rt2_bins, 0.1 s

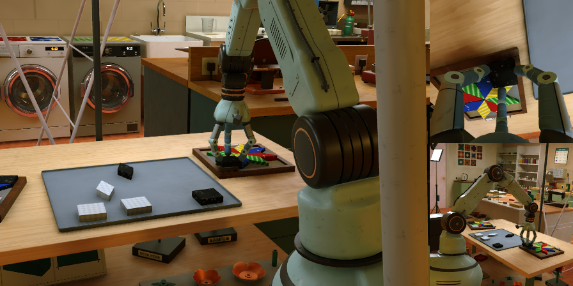R 173 -489 903, 0 1 -100, 96 -29 -1, 49, tips 0 -32 147, 28 17 147, -28 18 147. Base. Camera 82 788 1314, 10 -95 -29, -99 -11 4

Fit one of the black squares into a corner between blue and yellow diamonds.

0 128 127 127 128 128 128 193 128 128 128 128 128 128 128 128 128 128 128 128
